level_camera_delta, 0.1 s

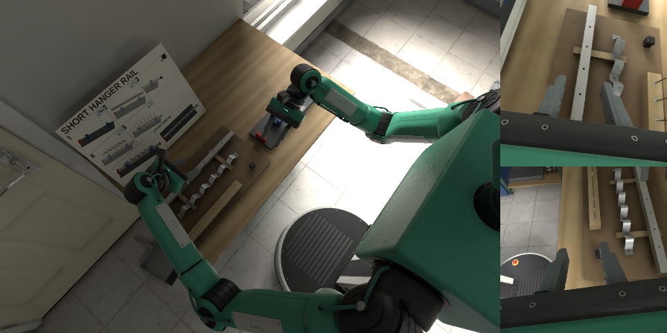R 68 826 396, -45 63 -63, -83 -4 56, 40. L -200 904 332, 46 69 56, 78 -1 -63, 45. Base. Camera 1006, 0 94 35, 100 0 0

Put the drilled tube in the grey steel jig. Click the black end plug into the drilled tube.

R466534485505491494500 L499527499500500501500 B500500500
